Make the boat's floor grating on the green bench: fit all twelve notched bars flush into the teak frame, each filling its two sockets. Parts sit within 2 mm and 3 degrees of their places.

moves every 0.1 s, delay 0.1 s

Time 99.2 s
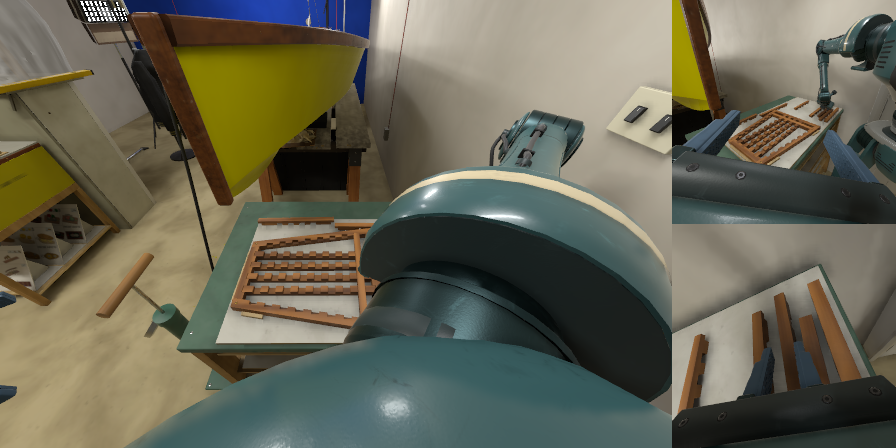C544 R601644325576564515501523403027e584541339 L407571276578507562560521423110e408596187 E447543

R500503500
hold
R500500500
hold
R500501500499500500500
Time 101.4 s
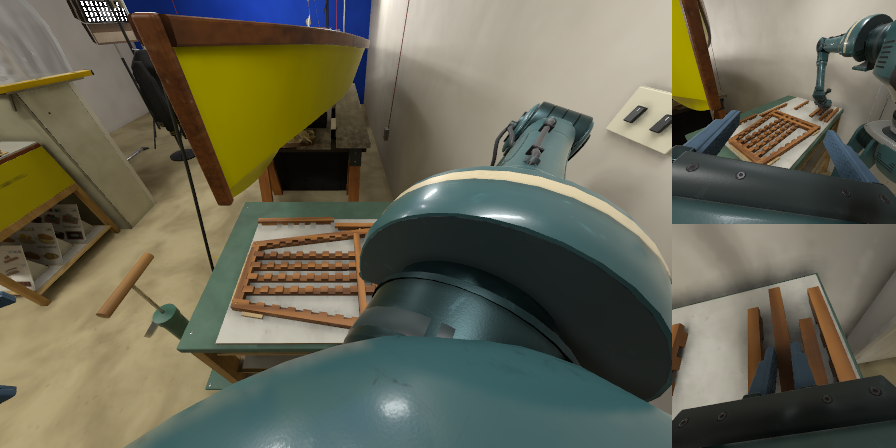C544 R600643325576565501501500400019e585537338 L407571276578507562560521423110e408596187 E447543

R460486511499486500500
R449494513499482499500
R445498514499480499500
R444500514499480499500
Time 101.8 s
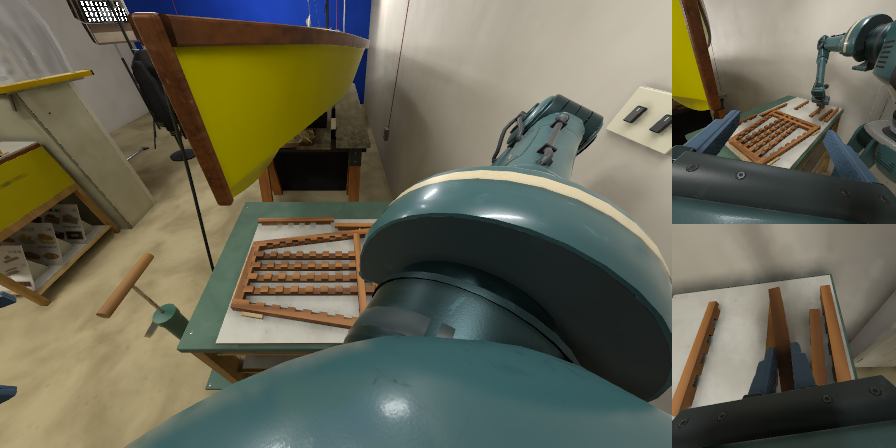C544 R581635330574565517524498403019e582542340 L407571276578507562560521423110e408596187 E447543

R444500514499480499500
R444500514499481500500
R443500514499480500500
R443500514499480499500e464528513
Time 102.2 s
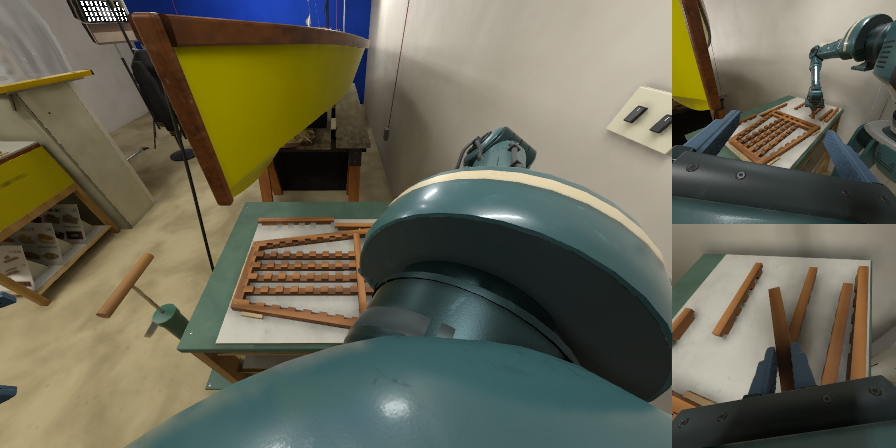C544 R560635335568565534548496412019e574552345 L407571276578507562560521423110e408596187 E447543

R443500514499480499500
R443499514499480499500
R444500513500481499500
R442500513500481499500e462514507
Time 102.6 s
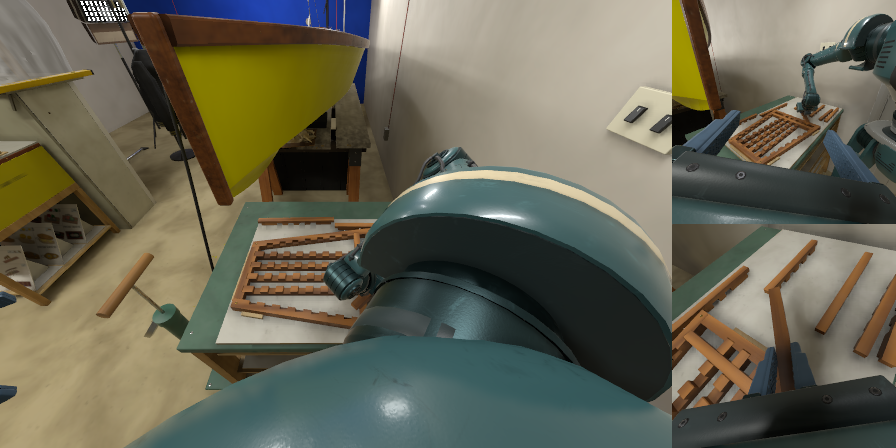C544 R532635342554565553574494433019e555565351 L407571276578507562560521423110e408596187 E447543

R442500513499480499500e461508506
R442500513499480499500e463505505
R442500512499480500500e465503503
R442500511500480500500
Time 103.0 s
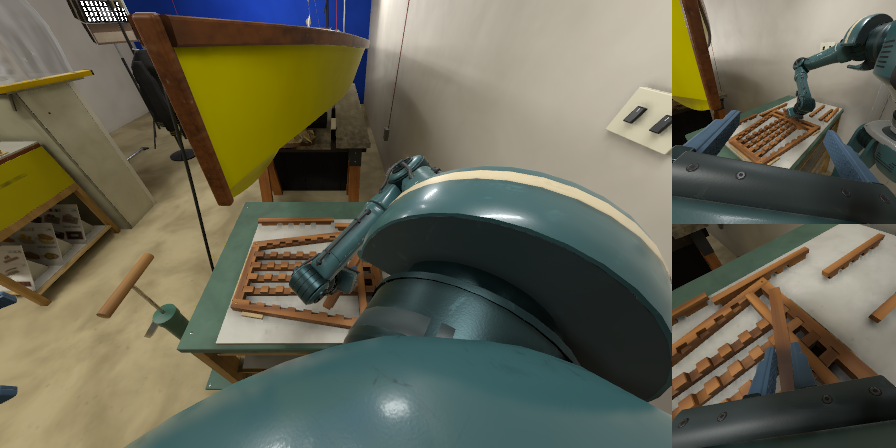C544 R510635347540565565588492454019e542568353 L407571276578507562560521423110e408596187 E447543

R441500512500480499500
R441500511500480499500
R443500511500481499500
R452502509500484499500
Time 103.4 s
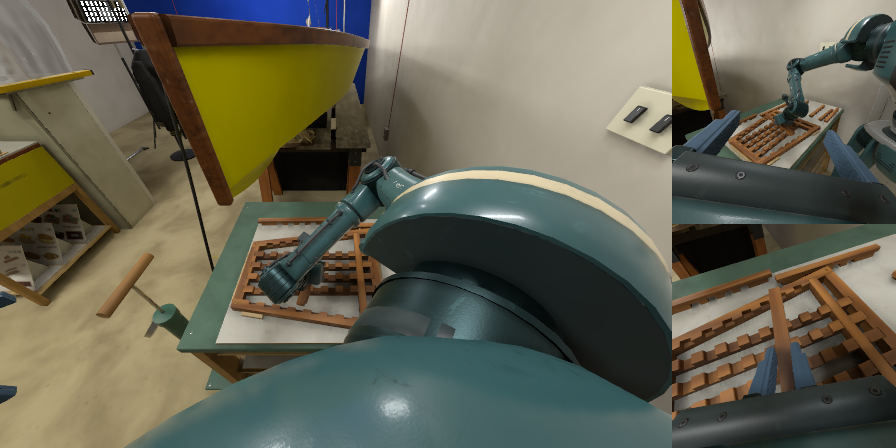C544 R485635352521564574598490481019e527568353 L407571276578507562560521423110e408596187 E447543

R463506507499487500500
R480510503499492500500
R493512501
R499509500
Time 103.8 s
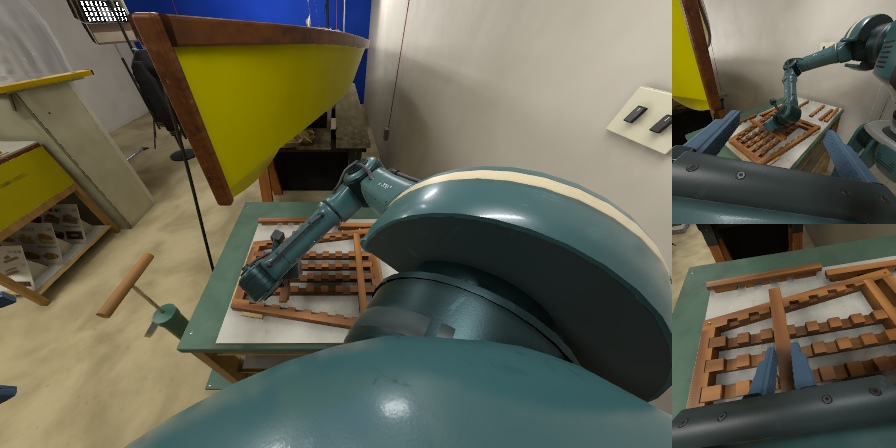C544 R469637355507565576599489500019e520568352 L407571276578507562560521423110e408596187 E447543

hold
R501501500
hold
hold
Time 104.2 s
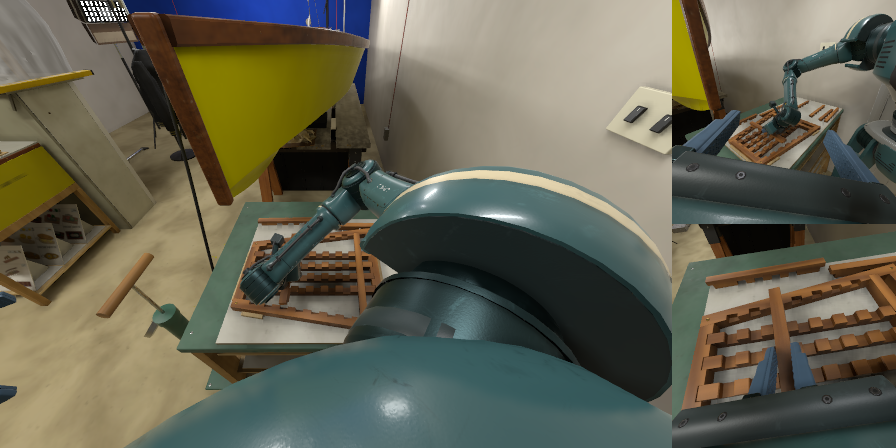C544 R468640355507565576599489501019e519569351 L407571276578507562560521423110e408596187 E447543

hold
R499501500500500501500
R499502499500501501500
R499503499
R499504500
R499505500
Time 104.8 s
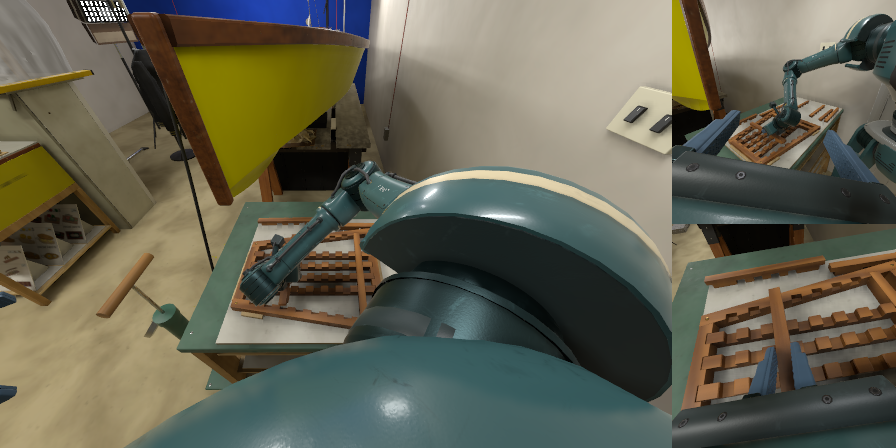C544 R468641355507565576599490500019e519570351 L407571276578507562560521423110e408596187 E447543

R500506500
R500506500
R500506500
R500506500
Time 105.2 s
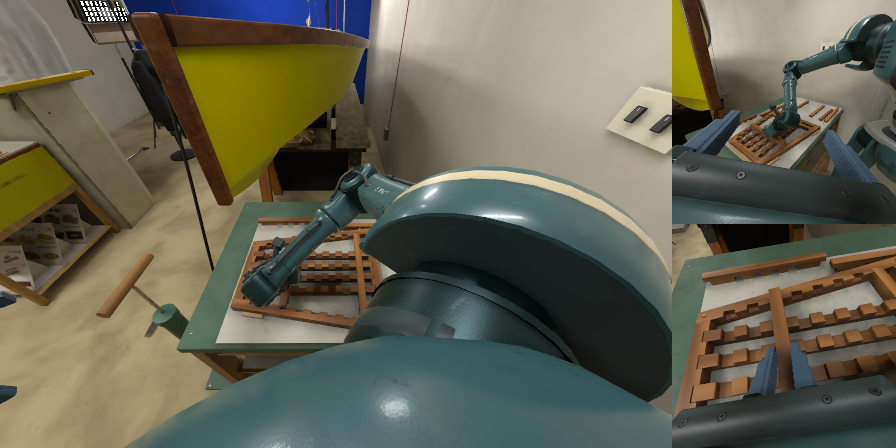C544 R468643355507565576599490500019e518571350 L407571276578507562560521423110e408596187 E447543

R500506499
R500504499
R499502500
R499502500
